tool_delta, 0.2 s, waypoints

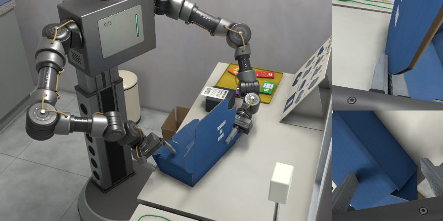R -64 1168 1267, 58 80 16, -76 60 -25, 97. L 193 1180 1384, -58 31 -76, -80 0 60, 3. Base. Camera 1252, -3 59 80, 100 4 0

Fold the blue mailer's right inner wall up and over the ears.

R485505505494519530513 L500500501500499500497
